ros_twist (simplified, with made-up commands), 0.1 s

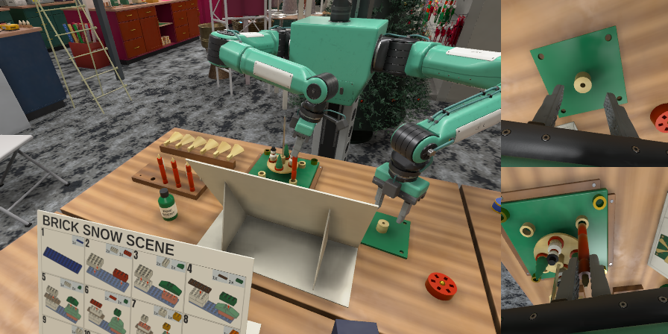R 553 64 151, 5 -25 -97, 98 19 0, 14. L 603 357 79, 0 0 -100, 37 93 0, 54. Base. Camera 1243 337 606, -69 -44 -57, -52 85 -3

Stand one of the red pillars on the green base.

right_twist: {linear: {x: 0.004, y: 0.005, z: -0.025}, angular: {x: -0.05, y: -0.04, z: 0.00}}
right_gripper: {position: 0.000}
left_twist: {linear: {x: 0.000, y: 0.000, z: 0.000}, angular: {x: 0.00, y: 0.00, z: 0.00}}
left_gripper: {position: 0.054}
cmd_vel: {linear: {x: 0.000, y: 0.000}, angular: {z: 0.00}}
